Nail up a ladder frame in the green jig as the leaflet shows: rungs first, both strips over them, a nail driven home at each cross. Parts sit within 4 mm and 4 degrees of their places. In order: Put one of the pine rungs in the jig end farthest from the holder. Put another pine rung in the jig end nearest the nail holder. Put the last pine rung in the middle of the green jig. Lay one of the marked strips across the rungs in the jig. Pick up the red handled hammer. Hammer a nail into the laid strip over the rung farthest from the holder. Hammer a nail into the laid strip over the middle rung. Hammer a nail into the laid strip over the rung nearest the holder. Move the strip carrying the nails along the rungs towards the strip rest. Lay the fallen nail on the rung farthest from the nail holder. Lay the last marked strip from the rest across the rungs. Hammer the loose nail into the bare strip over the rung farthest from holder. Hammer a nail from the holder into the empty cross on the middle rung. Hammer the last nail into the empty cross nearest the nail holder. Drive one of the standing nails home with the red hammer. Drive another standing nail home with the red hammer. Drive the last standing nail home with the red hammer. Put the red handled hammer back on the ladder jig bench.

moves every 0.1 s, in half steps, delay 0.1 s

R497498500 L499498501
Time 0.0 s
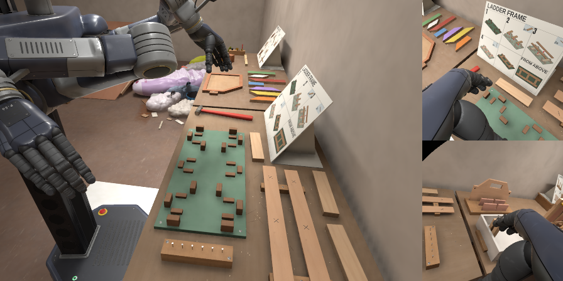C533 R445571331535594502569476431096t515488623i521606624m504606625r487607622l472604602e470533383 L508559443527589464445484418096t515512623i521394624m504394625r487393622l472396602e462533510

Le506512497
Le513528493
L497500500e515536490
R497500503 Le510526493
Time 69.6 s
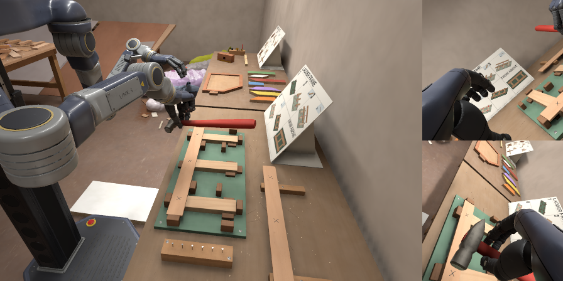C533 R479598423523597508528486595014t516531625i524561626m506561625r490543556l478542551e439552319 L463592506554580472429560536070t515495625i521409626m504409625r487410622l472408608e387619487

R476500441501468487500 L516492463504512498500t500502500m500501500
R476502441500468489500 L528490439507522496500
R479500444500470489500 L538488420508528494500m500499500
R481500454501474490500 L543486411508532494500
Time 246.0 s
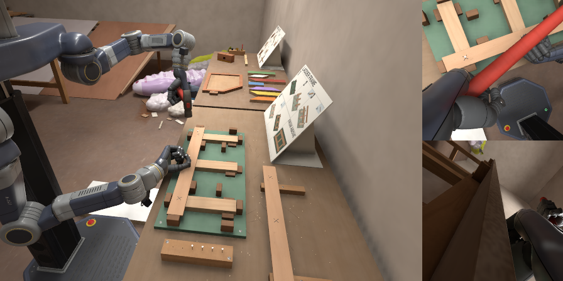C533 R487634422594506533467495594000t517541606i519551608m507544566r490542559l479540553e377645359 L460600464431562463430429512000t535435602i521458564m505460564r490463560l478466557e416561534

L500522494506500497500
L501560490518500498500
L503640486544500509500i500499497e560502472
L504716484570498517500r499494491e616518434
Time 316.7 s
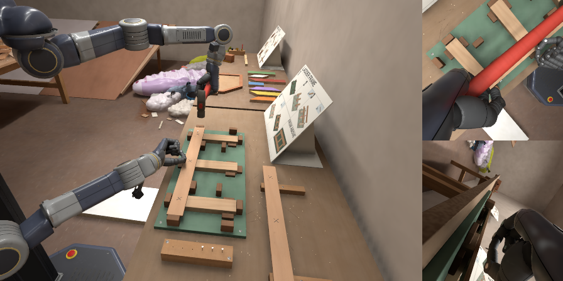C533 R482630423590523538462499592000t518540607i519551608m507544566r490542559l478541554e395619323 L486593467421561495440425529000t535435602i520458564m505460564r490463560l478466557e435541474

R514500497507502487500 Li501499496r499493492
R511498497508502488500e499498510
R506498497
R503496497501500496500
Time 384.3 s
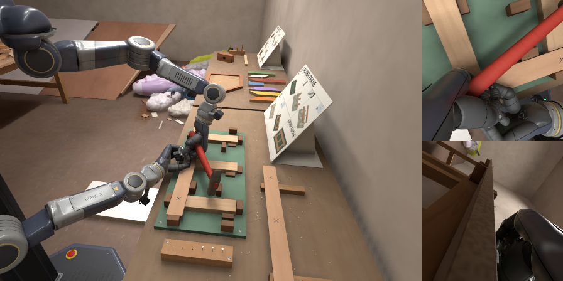C533 R486634422593513534467489594000t517540606i519552608m507544567r490542559l478541554e393619326 L477626416417544465452413504000t534435602i521458564m505461562r490463560l478466557e440556468

Rt502503499m500500499 L496508499i499500496m501495502
L496510499
L497512500m500495503
R497502497 L497514500
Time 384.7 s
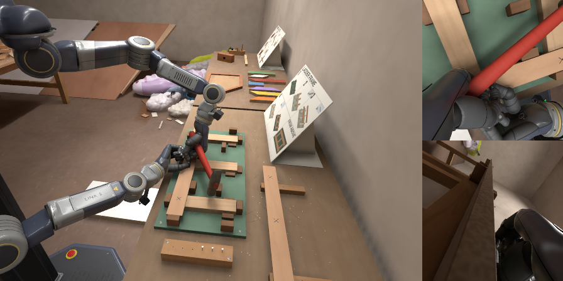C533 R486634422593513534467489594000t517540606i519552609m507544566r490542559l478541554e393619326 L477626416418545465451413504000t534435602i520458564m506461562r490463560l478466557e440556469

hold
hold
Lm500494504
hold
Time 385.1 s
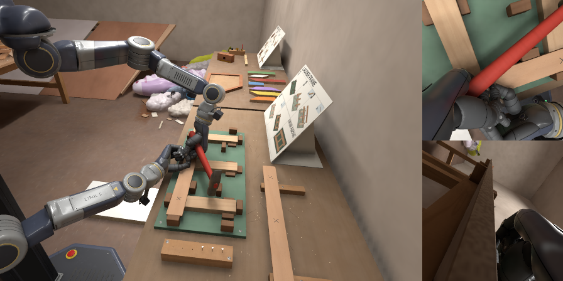C533 R486634422593513534467489594000t517540606i519552609m507544566r490542559l478541554e393619326 L478626416418545465451413503000t534435602i520458564m506461562r490463560l478466557e440556469

Li500499496m500493504
hold
Lm500493505
L494514500
L494516500i500500496m500492505
L496518499
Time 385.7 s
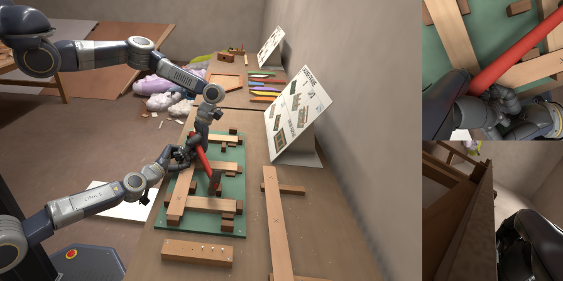C533 R486634422593513534467489594000t517540606i519552609m507544566r490542559l478541554e393619326 L477626416418545465451413503000t534435602i520458564m506461562r490463560l478466557e440556469

L496518499m500492506
Lm499491507
hold
hold
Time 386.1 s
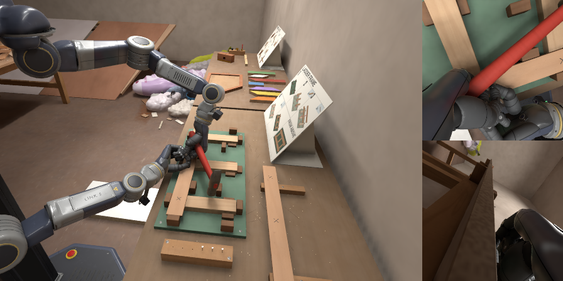C533 R486634421593513534467489594000t517541606i519552609m507544566r490542559l478541554e393619326 L477626416418546465450413503000t534435602i521458564m506461562r490463560l478466557e440556469

L496522502
R497500500
L494522500m500490507
Rt501503498 L492524500
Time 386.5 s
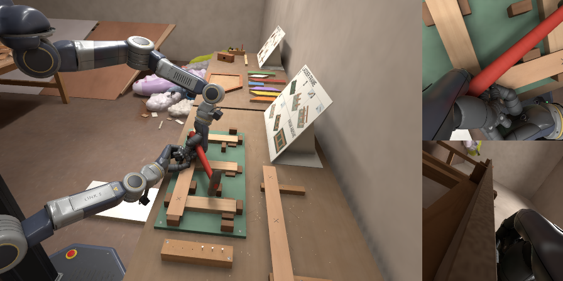C533 R486634422593513534467489594000t517541606i519552609m507544566r490542559l478541554e393619326 L478627416418546465450414503000t534435602i521458564m505461563r490463560l478466557e440556469

hold
R497500500 Lm501490508
hold
Ri500496497 Lm500489508
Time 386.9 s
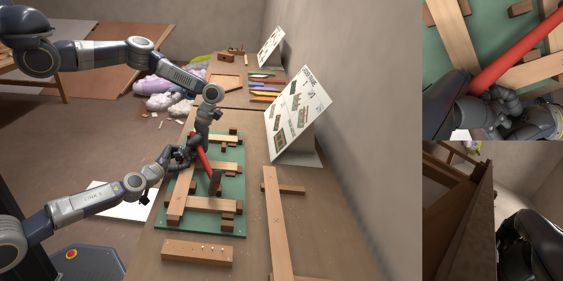C533 R486634422593513534467489594000t517540606i519552609m507544566r490542559l478541554e393619326 L478627417419547465449414503000t534435602i521458564m505461563r490463560l478466557e439556469

hold
Ri501495497 Li500500496
hold
hold
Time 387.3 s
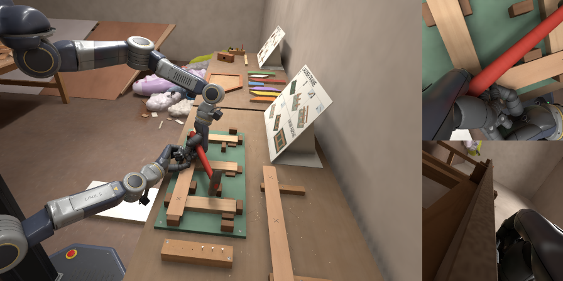C533 R486634422593513534467489594000t517540606i519552609m507544566r490542559l478541554e393619326 L478627417419547465449414503000t534435602i521458564m505460563r490463560l478466557e439556469

R497500500 L491520497
L491518497
L491516497
L491516497
L491516497
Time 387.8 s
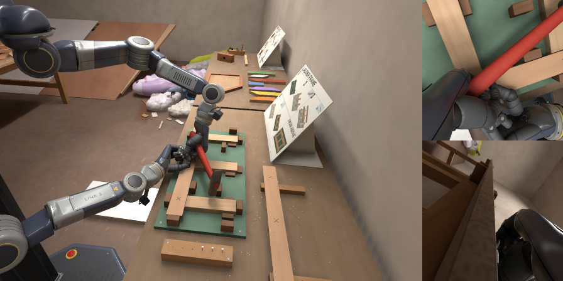C533 R486634422593513534467489594000t516540606i519552609m507544566r490542559l478541554e393619326 L478627417419547465449414503000t534435602i521458564m505460563r490463560l478466557e439556469

hold
hold
L491516497
L491514497
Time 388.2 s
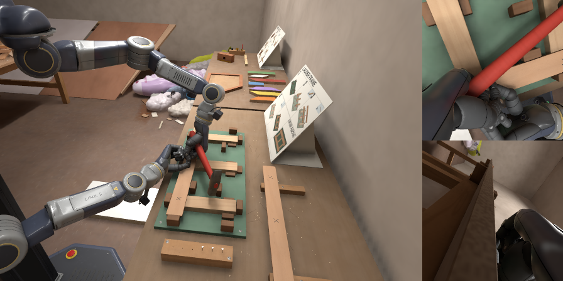C533 R486634422593513534467489594000t516540606i519552609m507544566r490542559l478541554e393619326 L478627417419546465450414503000t534435602i521458564m505459564r490463560l478466557e439556469

L491512497
L493512496
Lm501492506
L493514496
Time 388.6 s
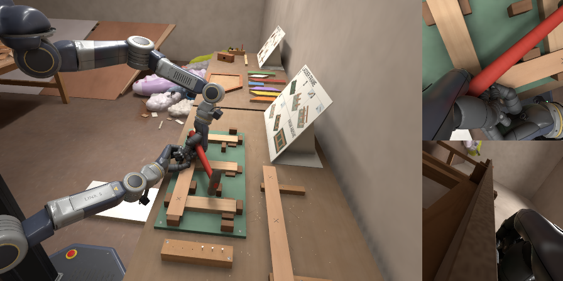C533 R486634422593513534467489594000t516540606i519552609m507544566r490542559l478541554e393619326 L478626417418546465450413503000t534435602i521458564m505458565r490463560l478466557e439556469

Lm500493506
hold
hold
L493512499m499494506
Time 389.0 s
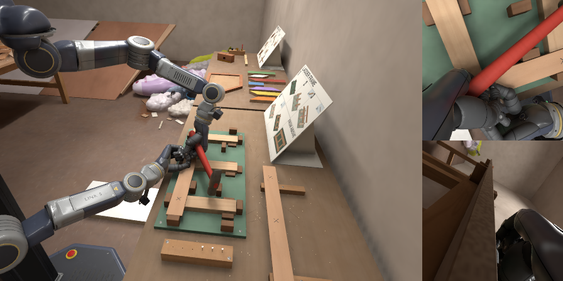C533 R486634422593513534467489594000t516540606i519552609m507544566r490542559l478541554e393619326 L478626417418546465450413503000t534435602i521458564m506458565r490463560l478466557e439556469

hold
L493510496
L493508496
Lm500495505
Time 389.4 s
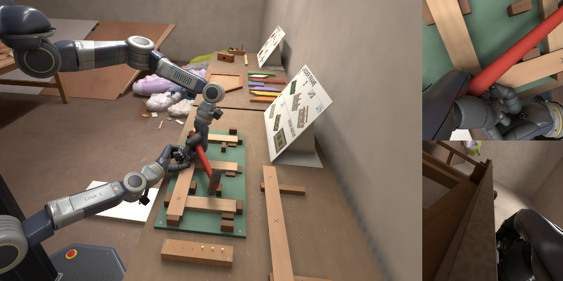C533 R486634422593513534467489594000t516540606i519551609m507544566r490542559l478541554e393619326 L477626417418546465450413503000t534435602i521458564m505458566r490463560l478466557e439556469

Ri501496497
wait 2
Rt501502499i500498498 L496508496m500496504
R497498500t499500500i499500500
Rt500498500i500502500 Lm500497504
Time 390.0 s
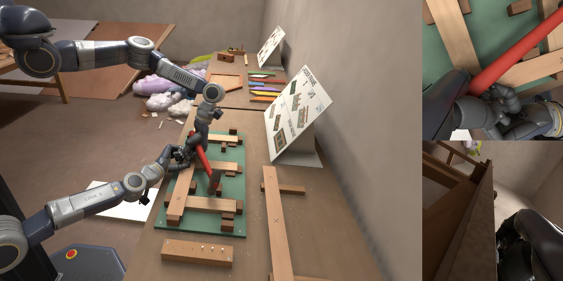C533 R486634422593513534467489594000t516540606i519551609m507544566r490542559l478541554e393619326 L477626417418545465451413503000t534435602i521458564m505458566r490463560l478466557e439556469

Rt500497500i499503500 Lm500497503
Rt501496500i500504500
Rt501493501i499509500m500500502r500500502l500500501 Lm500498503
Rt501492501i499508499m500501503r500498503l500500502 Lm500498502
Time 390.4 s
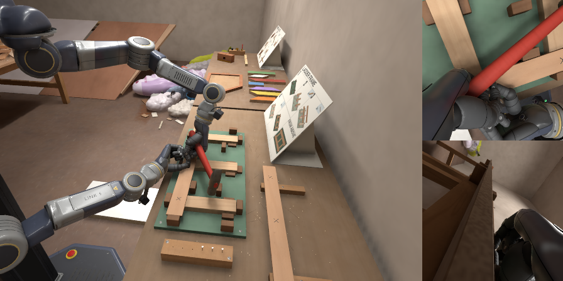C533 R486634422593513534467489594000t516537606i519555609m507544566r490542559l478541554e393619326 L478626417418545465451413503000t534435602i521458564m505458566r490463560l478466557e439556469

Rt502493500i500504499m499500506r500498503 L493506496
Ri500500499r500499503l500500502 Lm500498502
Rm500500502 Li500499495
Rm500500502r500500502l500500502 Lm500498501
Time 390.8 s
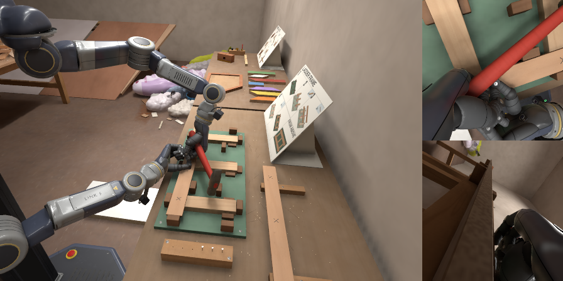C533 R486633422593513534467489594008t516529606i518562608m506544572r490540563l478541556e393619326 L477626417418545465451413503000t534435602i521458564m506459566r490463560l478466557e439556469

Rt503499500r500500502l501499503 Lm500499501
Rt503500499
Rm500500501l501499502 L496500496m500499501
Rt503501499 L496498496
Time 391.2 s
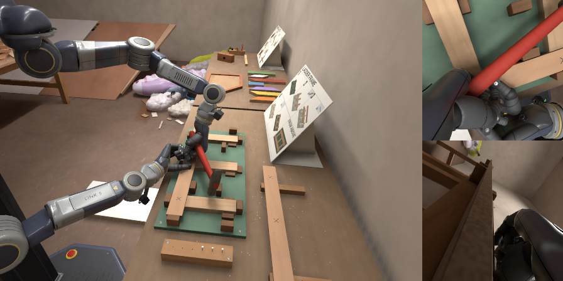C533 R486633422593513534467489594008t517529606i518561608m506544573r490540565l479540559e393619326 L477626417418544465452413504000t534435602i521458564m506460564r490463560l478466557e439556469

L496498499
R500502497t502501500 L497496500
L499490499
Rt502500501 L499484499
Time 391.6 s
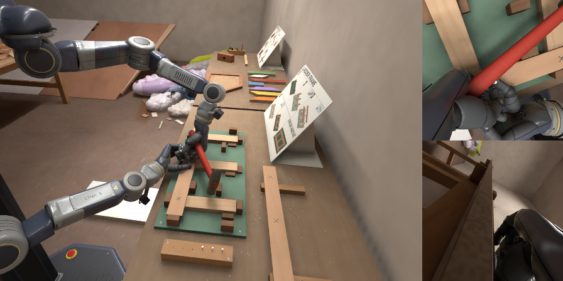C533 R486633422593513534467489594007t517530605i518561608m506544574r490540566l479539560e393619326 L477625417417544465452412504000t534435602i521458564m506460565r490463560l478466557e439556469

Rt503500502 L500476497m500498500e496488504
L500472497i499500496e500484503
L499480499
hold
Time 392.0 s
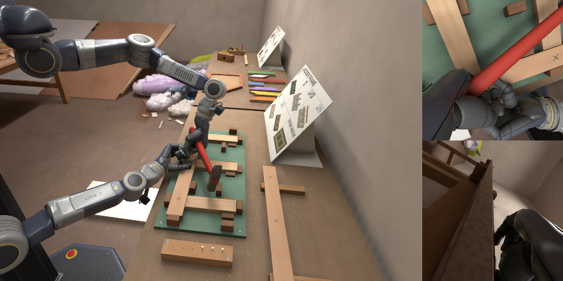C533 R486633422593513534467490594006t517531607i518561608m506544574r490540566l479539560e393619326 L477621416417543465453412504000t534435602i521458564m505458566r490463560l478466557e439553469

hold
Lm500500499
Li500499496m500500498
L502482504
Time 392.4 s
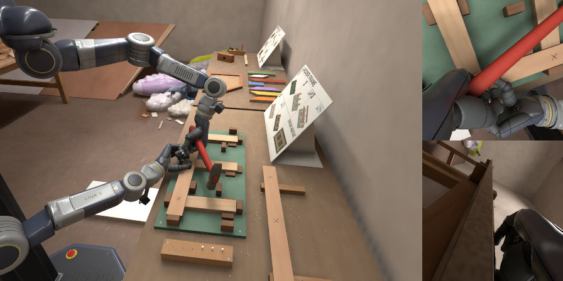C533 R486633422593513534467489594006t517531607i518561608m506544574r490540566l479539560e393619326 L477620417417543465453412504000t534435602i520458564m505458566r490463560l478466557e439553469

L507458515m500501498
L506438534497500494500m500501497
L500430552497502492500e474464527
R497494500500500503500 L487436568497504489500m500501497e460462536
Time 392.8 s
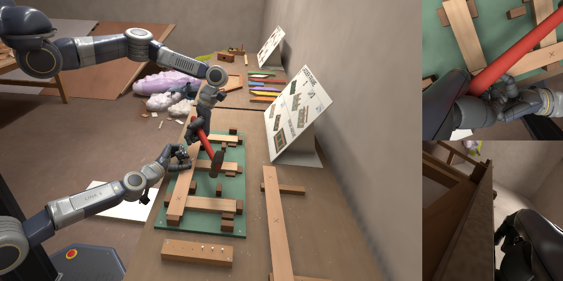C533 R486633422593513534467489594006t517531607i518561608m506544574r490540566l479539560e393619326 L479611422417544465452412504000t534435602i520458564m506459565r490463560l478466557e438549471

R497486497497498509500e506498497 L475450581495506487500i500500496e449466545
R497482497497498511500e537494467 L472464576495506487500
R496488496497498514500t499501500e557486452 L474472559497504489500
R497494492496498516500t498502500e551482458 L481476546498504490500
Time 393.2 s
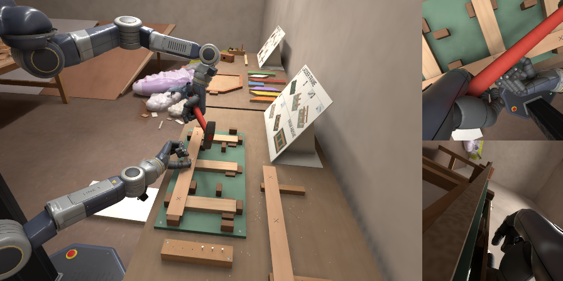C533 R486631422592520535467489594007t520531607i518561608m506544574r490540566l479539560e396619323 L474602439420550468446416507000t534435602i521458564m506461564r490463560l478466557e428541480

R496494493496498516500e538484475 L483478544498504490500r499493491
R493492496495496520500e517494497 L476472560497506489500m500499498
R496490496491496524500 L468464580497506486500i500499495
R496492493489498529500 L465462586495506485500
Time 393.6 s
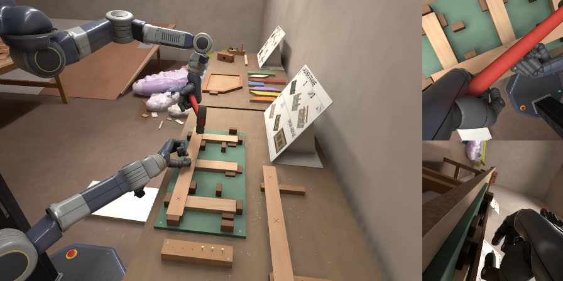C533 R486631421587533536466488593005t518533607i518561608m506544574r490540566l479539560e404616317 L470596452422555471440420508000t534435602i521458564m506460564r490463560l478466557e420538485

R496490493489498529500 L468464580495506485500
R497492492491496530500 L476470563497506489500m499498499e461486512
R498492490491494533500 L483478541497504492500
R498494490488494533500 L489488520497502494500r500493492
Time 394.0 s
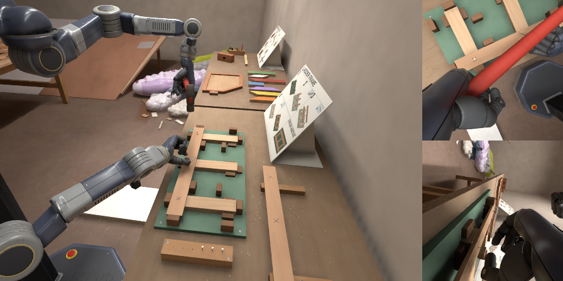C533 R485630420576555535466488593005t518533607i518561608m506544574r490540566l479539560e406615320 L465590469426562474434426511000t534435602i521458564m505460564r490463560l478466557e409534490

R496494493488496533500 L494494506
R496492496488496533500
R496492493488494533500 Lm501499498
R495494487488492533500
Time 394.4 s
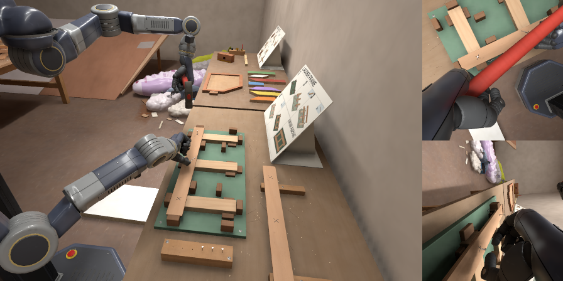C533 R484629418558575532466488593005t518533607i518561608m506544574r490540566l479539560e414610322 L464589470426562474434426512000t534435602i521458564m505460564r490463560l478466557e407533490

R495496482487490531500
R495496473487488529500 Li501500496m500498498
R494496466487484529500 Lr499493492
R493496463485482527500
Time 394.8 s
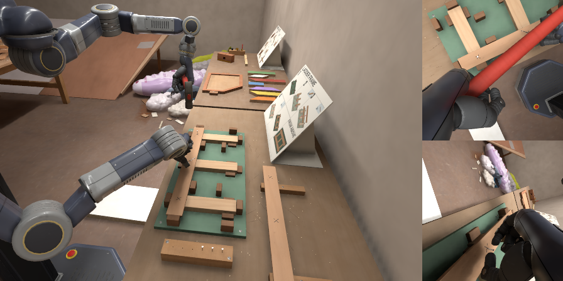C533 R482630414536589527461488591005t518533607i518561608m506544574r490540566l479539560e423603324 L464590470426562474434426512000t534435602i521458564m506460564r490463560l478466557e407533490

R492496465485482527500
R492498465486482526500 Li500499496
R492498465488482527500 Li499499496
R491498466486482526500
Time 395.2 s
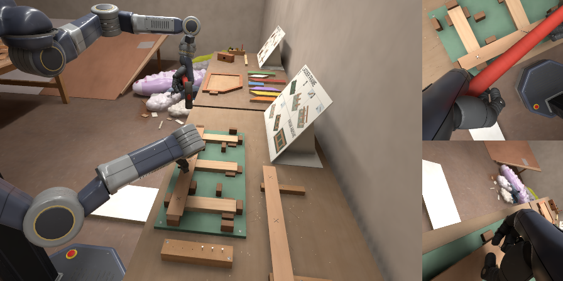C533 R480630406513597521451488586005t518533607i518561608m506544574r490540566l479539560e430595326 L464590470426562474434426512000t534435602i521458564m506460564r490463560l478466557e407533490

R492498468486484526500
R494498475489488520500
R495496482492490514500
R495498487
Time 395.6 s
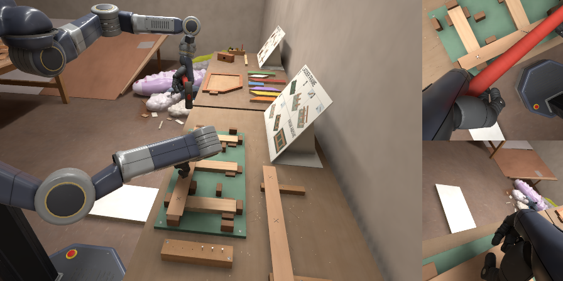C533 R478630400494599513444486581005t518533607i518561608m506544574r490540566l479539560e436586330 L464590470426562474434426512000t534435602i521458564m506460564r490463560l478466557e407533490

hold
hold
R496498499500500500500
hold
Lm500498499e500516503
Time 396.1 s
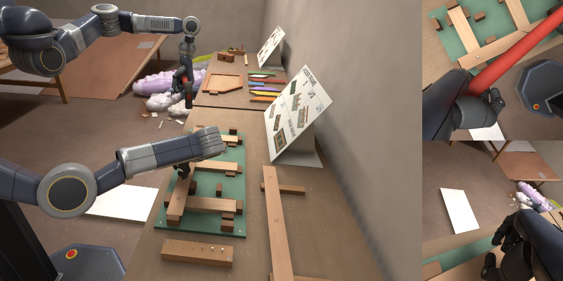C533 R478630399492599512443485581005t518533607i518561608m506544574r490540566l479539560e437584332 L464589470426562474434426512000t534435602i521458564m506460564r490463560l478466557e407533490

R497498497 Le500532506
Le500538506
Li500500496
hold
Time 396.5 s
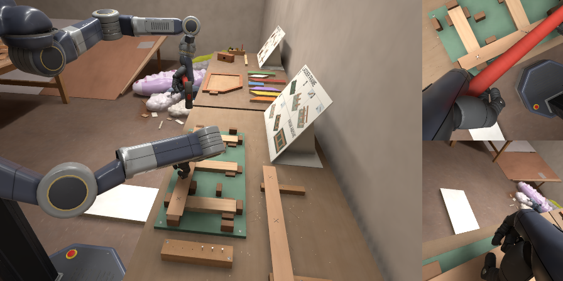C533 R478629399492599512443485581005t518533607i518561608m506544574r490540566l479539560e437583332 L464589470426562474434426512000t534435602i521458564m506459564r490463560l478466557e407538491

Lm499499498
hold
L499496499m500499498
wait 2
B500501500
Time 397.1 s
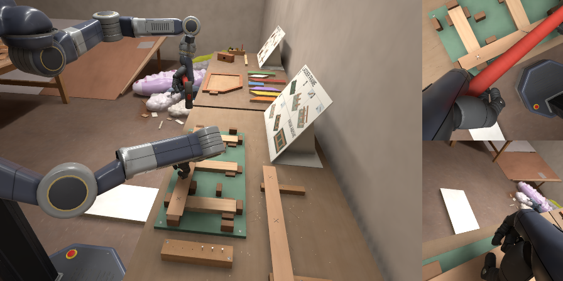C533 R478630399492599512443485581005t518533607i518561608m506544574r490540566l479539560e437584332 L464590471426562474434426512000t534435602i521458564m505460564r490463560l478466557e407539491

B501503500
B501505500
B502506500
B502507500
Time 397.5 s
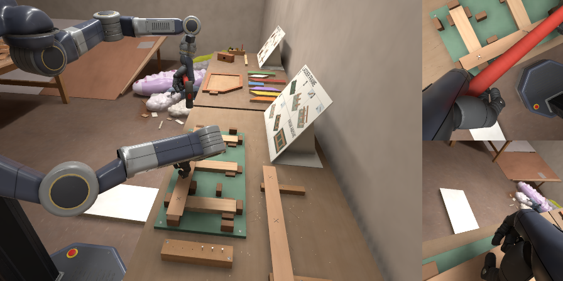C533 R478630400492599512443485581005t518533607i518561608m506544574r490540566l479539560e437583333 L465589472426562474434426512000t534435602i521458564m505460564r490463560l478466557e407539492

Lm500499498 B502508500
B502509500
B502509500
Li500499496 B502509500
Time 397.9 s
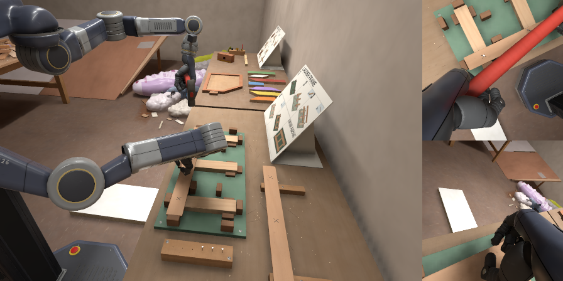C533 R480629404492599512443485581005t518533607i518561608m506544574r490540566l479539560e439583336 L466590475426562474434426512000t534435602i521458564m505460564r490463560l478466557e409539495

B503510500
Lr500493493 B503510500
Lm500498498 B502509500
B502508500
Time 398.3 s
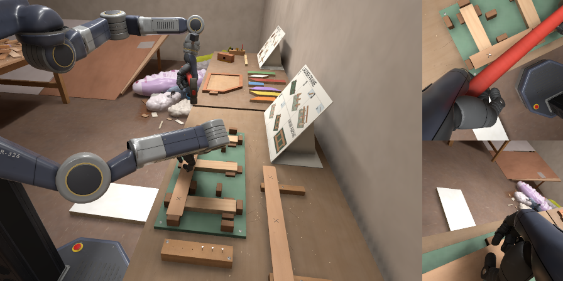C533 R481630408492599512443485581005t518533607i518561608m506544574r490540566l479539560e440583340 L467590480426562474434426512000t534435602i521458564m505460564r490463560l478466557e410539500

B502508500
Lr499493492 B502507500
B501506500
B501504500
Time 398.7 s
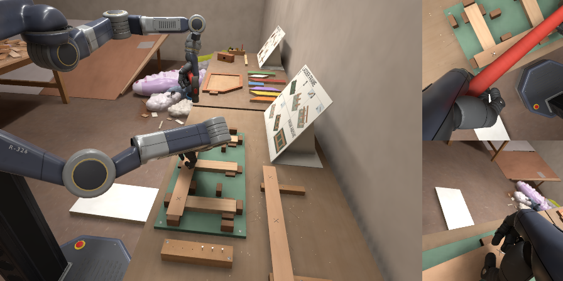C533 R482630411492599512443485581005t518533607i518561608m506544574r490540566l479539560e441584344 L468590483426562474434426512000t534435602i521458564m505460564r490463560l478466557e411539503

B501502500
L497498497500500500500 B500499500
B498492500
B497488500
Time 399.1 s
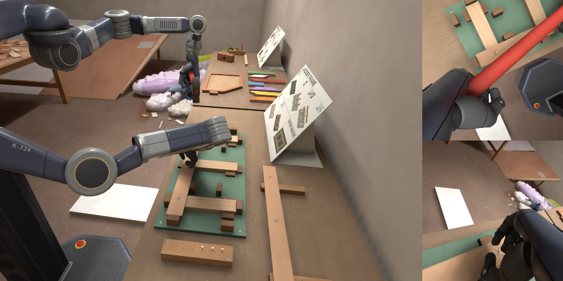C533 R483630412492599512443485581005t518533607i518561608m506544574r490540566l479539560e442584345 L469590483425562475434425511000t534435602i521458564m505460564r490463560l478466557e412538504

hold
hold
L500500506
hold
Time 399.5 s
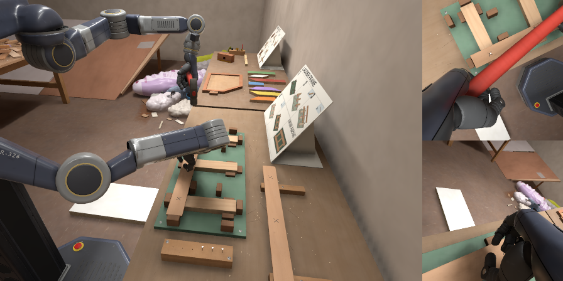C533 R481629408492599512443485581005t518533607i518561608m506544574r490540566l479539560e441584341 L467589480426562476434425510000t534435602i521458564m505460564r490463560l478466557e411538501

hold
hold
Lm501499498
hold
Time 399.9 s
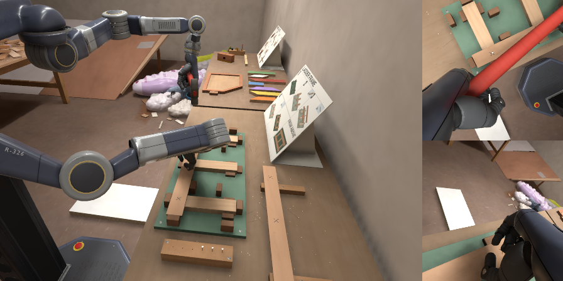C533 R482629409492599512443485581005t518533607i518561608m506544574r490540566l479539560e441584342 L468590481425562475435425510000t534435602i521458564m505460564r490463560l478466557e411538501

hold
L497500500500500500500
R497498497 L497498497
Lm499498498
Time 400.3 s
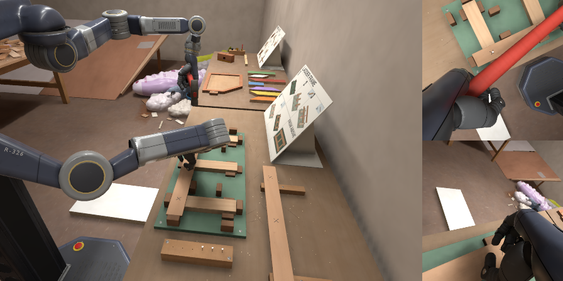C533 R482630409492599512443485581005t518533607i518561608m506544574r490540566l479539560e441583342 L468590481425561476435424509000t534435602i521458564m506460564r490463560l478466557e411538501

Li499500495
Lr499493491
hold
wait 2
Li500499496
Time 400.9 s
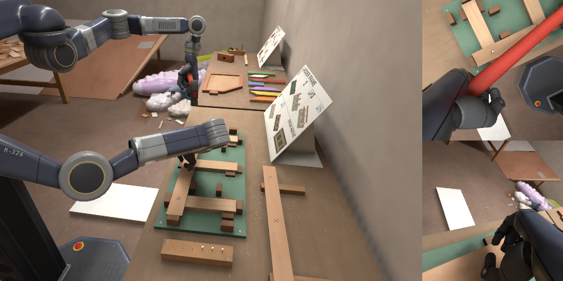C533 R482630409492599512443485581005t518533607i518561608m506544574r490540566l479539560e441584342 L468590481425561476435424509000t534435602i520458564m505460564r490463560l478466557e411538501

hold
B500502500
B501503500
Lr500493492 B501505500
B501506500
Li501499496 B502507500
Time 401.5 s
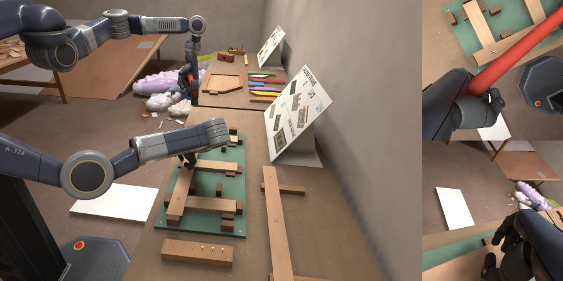C533 R482630410492599512443485581005t518533607i518561608m506544574r490540566l479539560e441583343 L468590482425562476435424509000t534435602i520458564m505460564r490463560l478466557e412538502

B502508500
Lm501499498 B502509500
B502509500
B502510500
